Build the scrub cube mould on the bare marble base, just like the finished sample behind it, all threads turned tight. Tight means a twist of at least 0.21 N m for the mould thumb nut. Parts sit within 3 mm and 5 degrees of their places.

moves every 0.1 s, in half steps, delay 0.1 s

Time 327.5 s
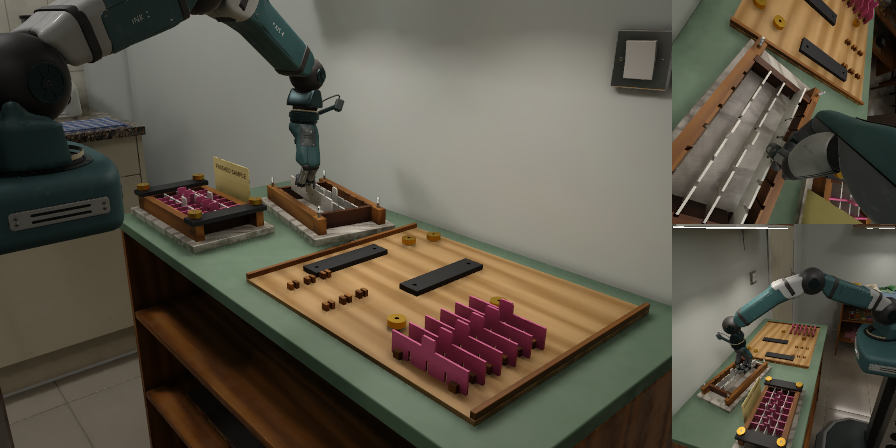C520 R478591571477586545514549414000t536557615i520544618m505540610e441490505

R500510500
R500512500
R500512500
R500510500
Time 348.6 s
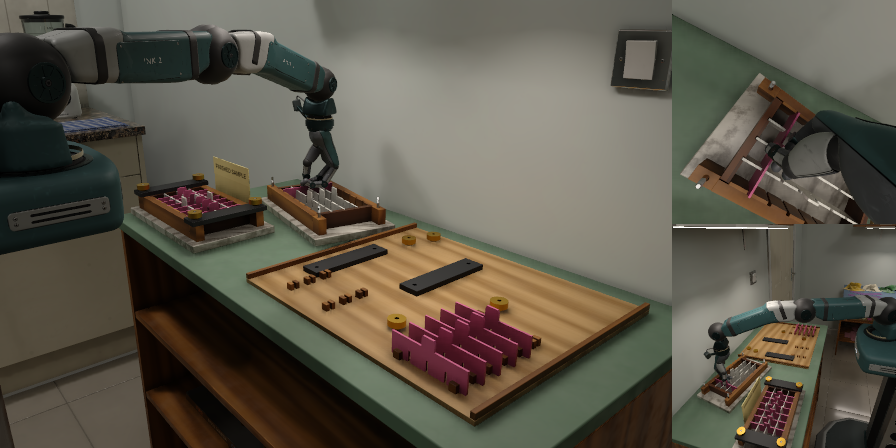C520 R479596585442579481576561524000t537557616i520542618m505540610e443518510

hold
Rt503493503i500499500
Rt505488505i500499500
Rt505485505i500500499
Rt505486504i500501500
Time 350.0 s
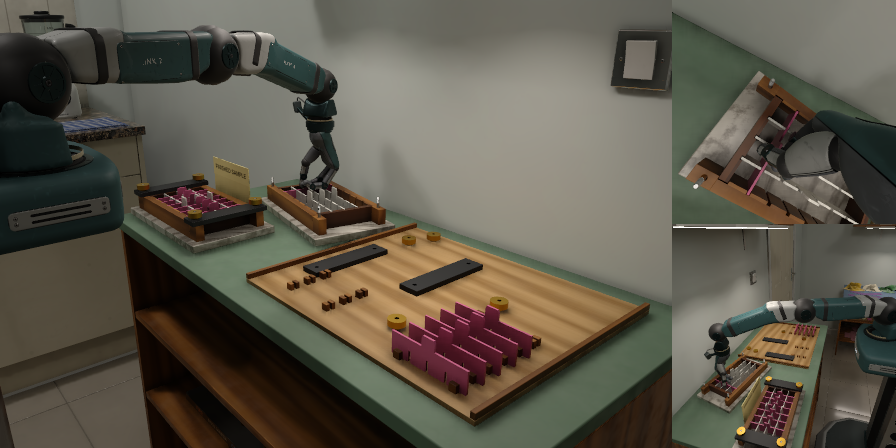C520 R479597584442579480576561523000t545549618i520543618m505540610e443517510

R509442483500494500500
R518434465500488500500
R534452432502476500500
R548478401502466498500
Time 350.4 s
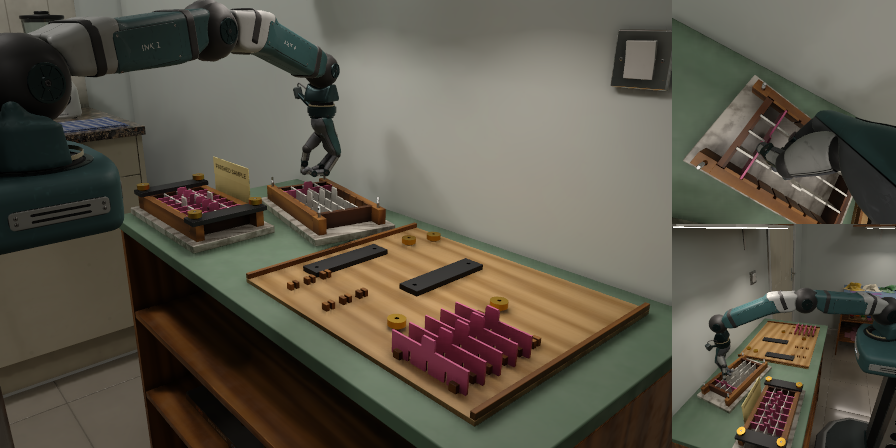C520 R481585579443579478574561528000t547549617i520543618m505540610e445500506

R557494383502460498500
R557498381502460498500
R557500383500460498500
R557500383500460498500
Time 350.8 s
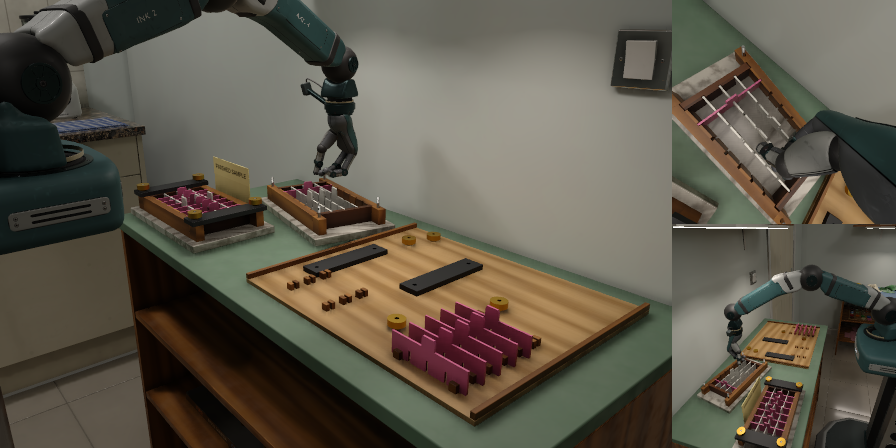C520 R493584555453581465564559549000t547549617i520543618m505540610e450484494

R557500383500458498500
R555498383500458498500
R557498383500460498500
R557500383500460496500
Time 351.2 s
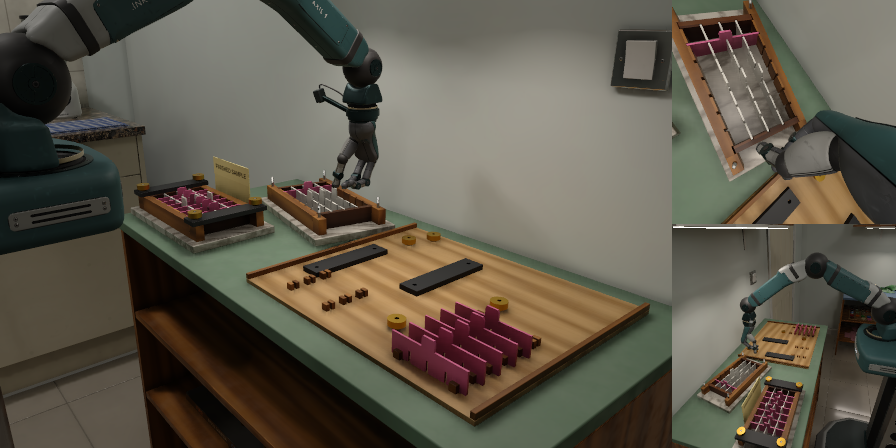C520 R504584533464581454550558564000t547549617i520543618m505540610e454478486

R555500383500460496500
R555498383498460498500
R555500381498458498500
R555500381498458496500
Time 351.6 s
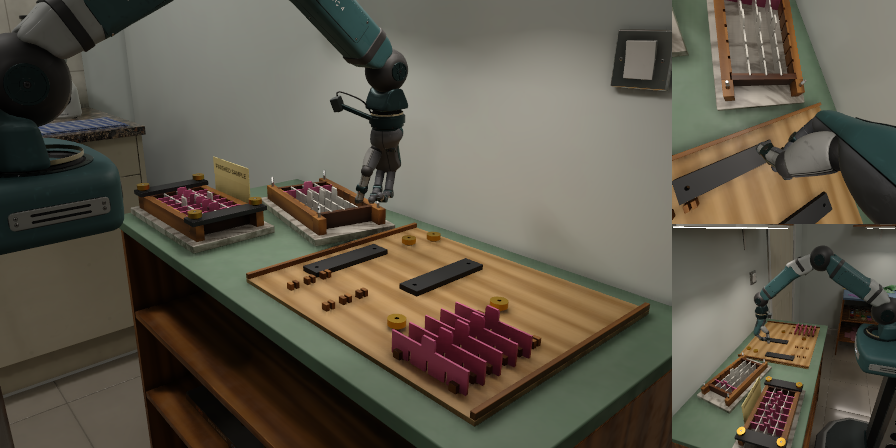C520 R518584505483582445529557577000t547549617i520543618m505540610e460473472

R557500381498460496500
R558500379498460496500
R558500379496460496500
R556498379496458496500
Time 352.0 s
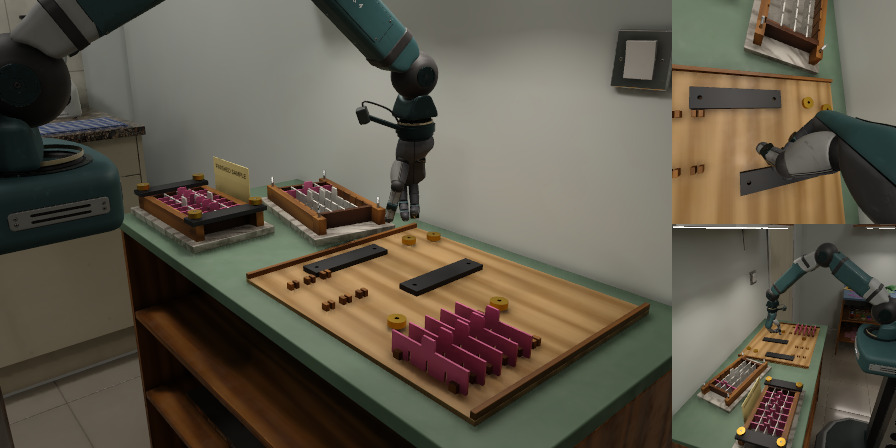C520 R529584483500581442510558581000t547549617i520543618m505540610e464472463

R553500381496458496500
R556500379496460496500
R558500379494460498500
R556500379494460498500
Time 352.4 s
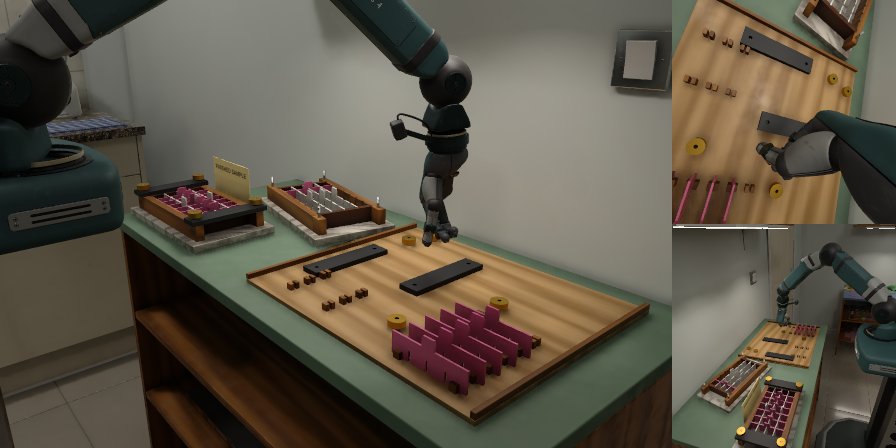C520 R543584455522579443486560578000t547549617i520543618m505540610e469474449

R551504387494462496500
R544510403496468496500
R530522436496478498500
R516530467
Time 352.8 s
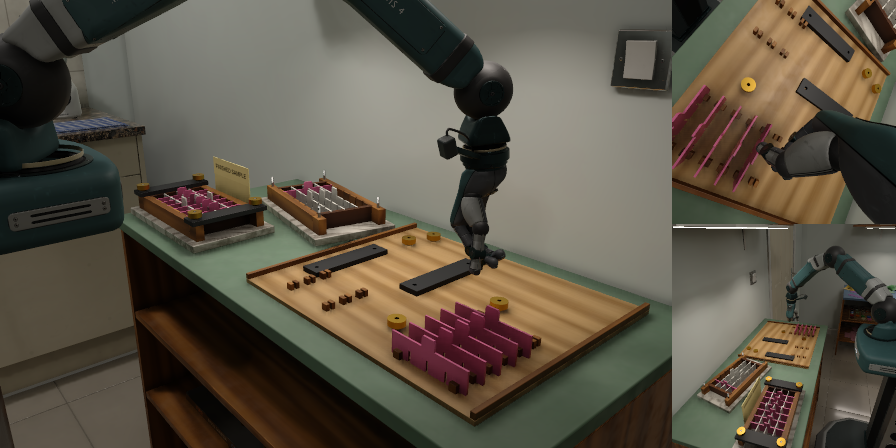C520 R553585434537577448468563570000t547549617i520543618m505540610e473478439

R505524488500496500500
hold
R500500500
hold
